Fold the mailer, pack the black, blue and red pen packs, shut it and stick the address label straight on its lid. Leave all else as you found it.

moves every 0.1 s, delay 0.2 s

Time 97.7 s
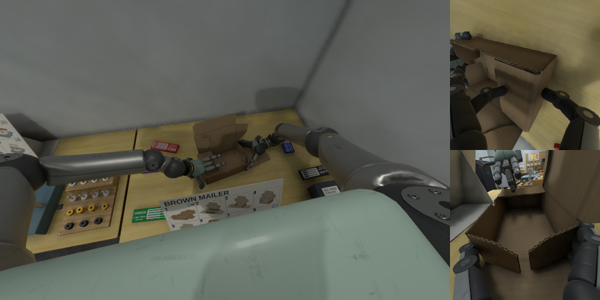C558 R522680354409525466465500594126t500415639i523581642m500581642r477581643e577599318 L476674329541584535420552468054t500536633i523402633m500464634r477403634e381579282 E488558

L499500499501500497500i500503502
L497497498504500491500i500503502r500502501
L496494498506500486500r500502501
L496492498507500483500t500497499m500505498
L496491498507500482500r500502501
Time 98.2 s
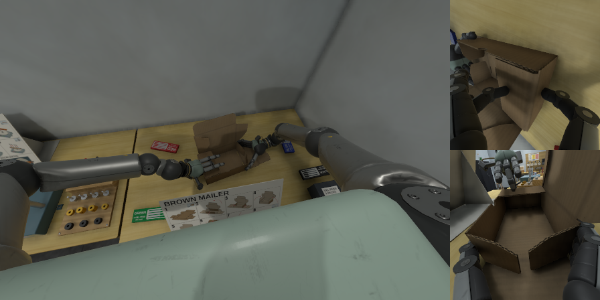C558 R521680354409524466465500594126t500415639i523581642m500581642r477581643e577599318 L475673329548579537425559470049t500535633i523406636m500468634r477406636e378580278 E488558

L497491498507499482500t500497499i500501501r500501501
L497493498506499484500t500498498i500490492m500499498r500490492e492507481
L497496498505500487500t500495496
L498498499504500490500t500498499i500492494m500504498r500492494
L498500499504500492500t500497500i500499500m500508498r500499500
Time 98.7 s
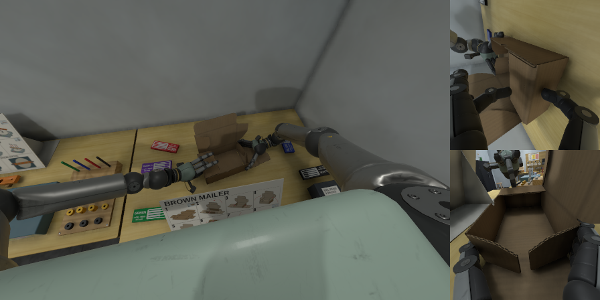C558 R522680354409524466465500594126t500415639i523581642m500581642r477581643e577599318 L474669328569557546447582478046t500535631i523403634m500472631r477403634e371585264 E488558

L499500498503500493500i500504503r500503503
L499501499503500493500t500496499i500503503m500506498r500505504
L499501499503500493500t500496498i500504503m500505499r500503502
L499501499503500493500t500495497i500505504m500505499r500503503
L499500498502500494500t500495498i500504503m500504499r500504503
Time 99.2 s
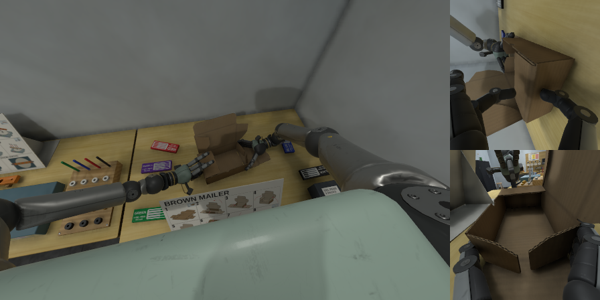C558 R522680354409524466465500594126t500415639i523581642m500581642r477581643e577599318 L472669328576543549459590484035t500533630i523401632m500479629r477402633e370588259 E488558

Lt500493498i500504503m500505499r500505504
Lt500493499i500503502m500505499r500503502
Lt500495501i500492494m500494503r500492494
hold
L501499500499500502500t500497502r500493494
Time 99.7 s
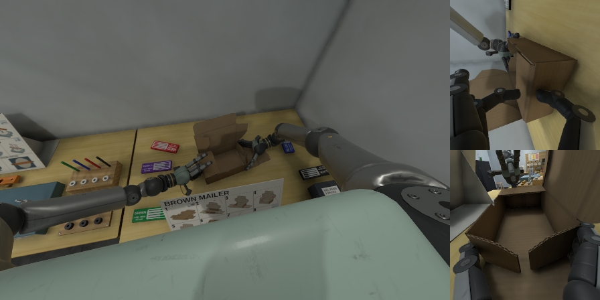C558 R522680354409524466465500594126t500415639i523581642m500581642r477581643e577599318 L472669328579537549465593486023t500526627i523407637m500486627r477407637e371591257 E488558

L503500500496500508500
L504500501494501514500i500498498r500497497
L505500501493502516500
L505501501493502516500e504484523
L505502501493501516500i500497497
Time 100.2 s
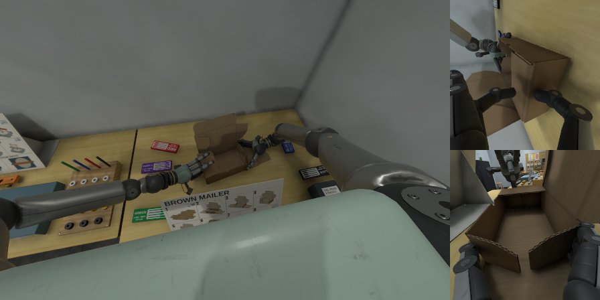C558 R522680354409525466465500594126t500415639i523581642m500581642r477581643e577599318 L472670328573551546452586480027t500523629i523399631m500478631r477400632e370588259 E488558

L505501501493501516500
L504502500492502516500t500500501
L504503500492502516500
L503504501492502516500
L503504501492502516500t500501501
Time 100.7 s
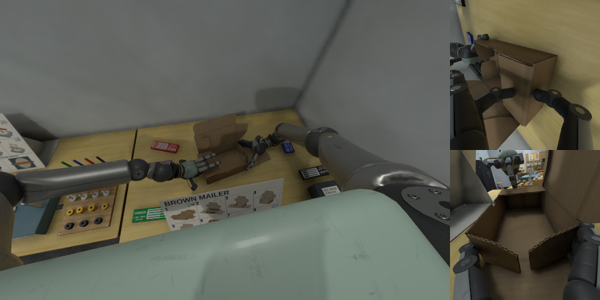C558 R522680354409525466465500594126t500415639i523581642m500581642r477581643e577599318 L473671328555575535430565471026t500523629i523400631m500478631r477400631e373580271 E488558

L502505501492501516500e529488536
L502508500491501516500
L501510500491501516500m500499503
L500514500491501516500m500498505
L500515500490501516500t500500499
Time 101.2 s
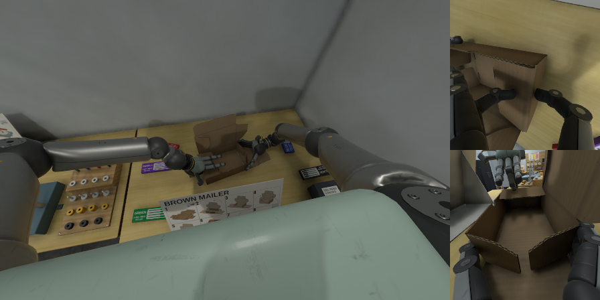C558 R522680354409525466465500594126t500415639i523581642m500581642r477581643e577599318 L474673328535591523415541466027t500524630i523400631m500479627r477400631e386574289 E488558

L499514499490501515500m500498504
L498513499492501513500
L498511499493500510500m500501502
L498506498t500499500m500503501
L497503498499500502500m500504500
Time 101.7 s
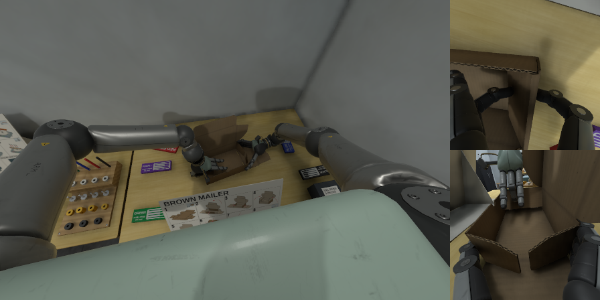C558 R521680354409524466465500594126t500415639i523581642m500581642r477581642e576599318 L474680328510599505408511463032t500524629i523400631m500475632r477400631e405573301 E488558

Lm500504499
Lm500504498
Lm500504498
L498501498500500501500t500498499i500498498m500509496r500498498
L498501498499500503500t500493497i500501501m500516492r500501501
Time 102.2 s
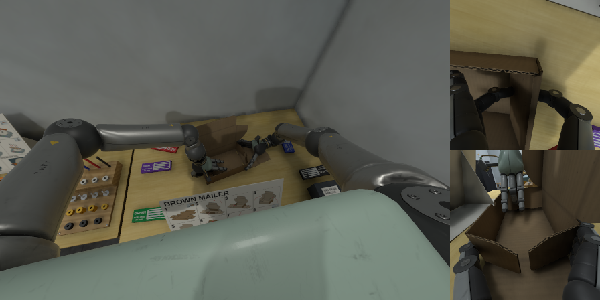C558 R521680354409524466465500594126t500415639i523581642m500581642r477581643e577599318 L474681328507600502407508463030t500524629i523400631m500476633r477400631e409574302 E488558

L497502498498500505500t500488494i500504503m500523487r500504503
L497502498498500505500t500486492i500506505m500524485r500506505
L498501498499500504500t500488493i500507505m500516491r500507505
L498501499499500503500t500486494i500506505m500511497r500506505
L498501499499500503500t500486494i500506504m500510498r500506504
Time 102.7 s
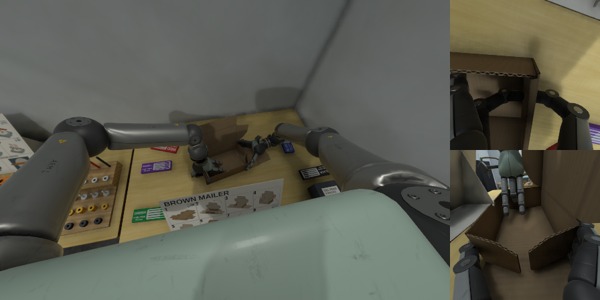C558 R521680354409524466465500594126t500415639i523581642m500581642r477581643e577599318 L473682327500600500407500463006t500517625i523404635m500493624r477404635e413574304 E488558

L498501499499500503500t500486494i500506504m500512498r500506504
L498503499499500502500t500485492m500515495
L497504499499500502500t500485492i500504502m500516494r500504502
L497504498499500503500m500517492
Li500503501r500503501
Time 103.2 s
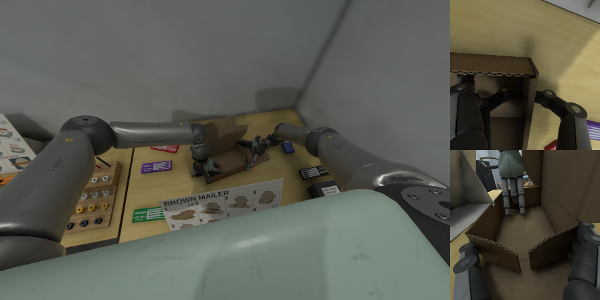C558 R521680354409524466465500594126t500415639i523581642m500581642r477581642e576599318 L472683327496600498407495463004t500514626i523413641m500491627r477413641e416574305 E488558

Li500504502r500504502
Lt500486491i500505502r500505502
hold
Li500504502m500518492r500504502
hold
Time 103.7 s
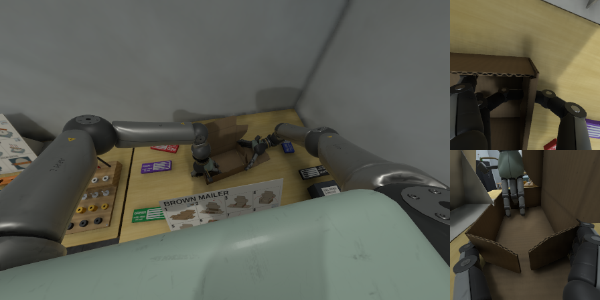C558 R521680354409524466465500594126t500415639i523581642m500581642r477581642e576599318 L472682327494600497408494463004t500513627i523419644m500491627r477419644e417574306 E488558

hold
L498507498501500498500
L498510498502500495500e489503496
L498512498502500494500t500487493m500521487
Rt500528510m500484506r500486505 L498514499502500494500
L499516499502500494500
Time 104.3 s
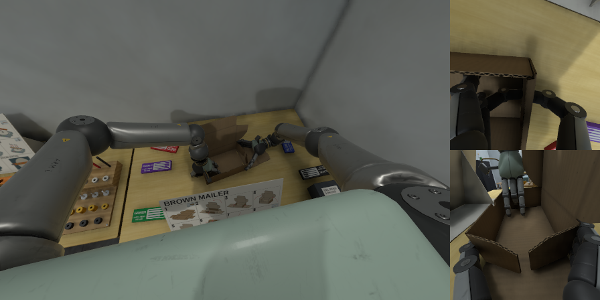C558 R521680354409524466465500594126t500415639i523581642m500581642r477581642e576599318 L471683327498600499407498462004t500513626i523422645m500490628r477422645e414574305 E488558

L498516498502500494500
hold
hold
L499508498t500488495m500520489
L499507498t500492497m500515493
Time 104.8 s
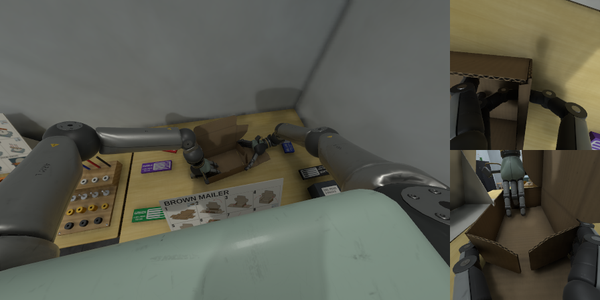C558 R521680354409524466465500594126t500416639i523581642m500581642r477581642e577599318 L472685328508600503408508463005t500513625i523422645m500490627r477422645e408575302 E488558

L499506498t500497499m500506498
L499504498t500501500m500501500
L498503498m500499500
L498500498500500501500m500501500
L498498498m500501500
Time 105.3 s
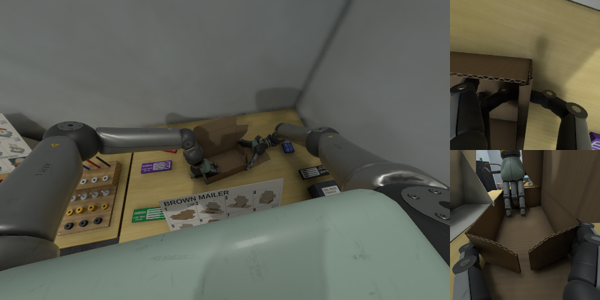C558 R521680354409524466465500594126t500415639i523581642m500581642r477581642e577599318 L472685327508600503408508463006t500514625i523422645m500490627r477422645e408575302 E488558

L499494499t500502500m500500499
L499483499499500501500t500505500i500498499m500496499r500498499
L499471499499500503500t500502501i500492496m500497500r500492496
L499465499499500504500t500504501i500491495m500495500r500491495
L499466499499500504500t500505502i500486492m500493501r500486492
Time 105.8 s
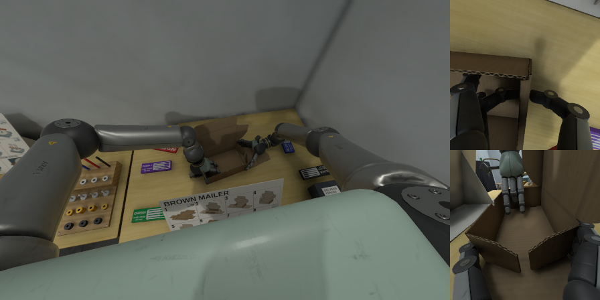C558 R521680354409524466465500594126t500415639i523581642m500581642r477581642e577599318 L471682327506600502408506462011t500516625i523422645m500487628r477422645e408574302 E488558

L494473497499500503500t500505503i500487491m500493502r500487491e500481504
L489483495i500487491m500496502r500487491
L489495495i500491493m500499501r500491493
L492505496499500500500i500494495r500494495
L496510498m500501500
